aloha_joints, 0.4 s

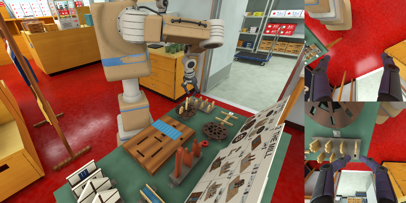R joints 84 7 -118 94 -53 -21 55, 382 -76 92, 23 13 -97, -50 87 0, 21, tips 0 -19 146, 0 18 147. L joints 142 45 -126 124 -73 30 73, 318 317 363, 0 0 -100, -1 100 0, 126, tips 0 75 146, 0 -74 147. Torso joints 619. Base. Camera -70 -834 597, 20 81 -55, 96 -27 -4
[2.479, 0.787, -2.207, 2.173, -1.277, 0.523, 1.270, 1.00, 0.000, 0.075, 0.146, 0.000, -0.074, 0.147, 1.461, 0.125, -2.059, 1.647, -0.924, -0.372, 0.952, 0.17, 0.000, -0.019, 0.146, 0.000, 0.018, 0.147, 0.619, 0.000, 0.000, 0.000]

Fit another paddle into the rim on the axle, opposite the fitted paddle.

[2.479, 0.787, -2.207, 2.173, -1.277, 0.523, 1.270, 1.00, 0.000, 0.075, 0.146, 0.000, -0.074, 0.147, 1.387, 0.104, -2.089, 1.554, -0.864, -0.393, 0.892, 0.17, 0.000, -0.019, 0.146, 0.000, 0.019, 0.147, 0.619, 0.000, 0.000, 0.000]
